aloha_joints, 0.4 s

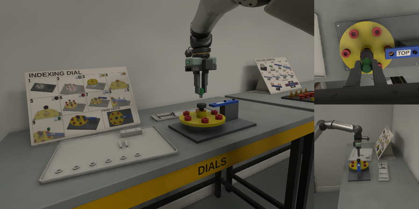R joints 29 57 -87 94 58 85 -30, 147 -514 159, 1 0 -100, -100 1 -1, 21. Torso joints 499. Camera 587 10 260, -42 -88 -22, -89 44 -6
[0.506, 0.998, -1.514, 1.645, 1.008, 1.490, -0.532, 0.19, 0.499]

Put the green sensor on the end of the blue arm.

[0.596, 0.983, -1.475, 1.725, 0.998, 1.408, -0.749, 0.00, 0.499]
